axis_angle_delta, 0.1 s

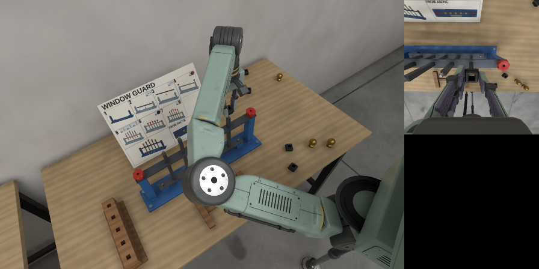R 670 -139 283, 0 0 -100, -34 -94 0, 28. Base. Camera 350 318 874, 43 -42 -80, -78 -62 -9

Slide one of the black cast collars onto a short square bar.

position: 0.0 0.1 -1.0; gripper: 0.0
base: 0.0 0.0 0.0
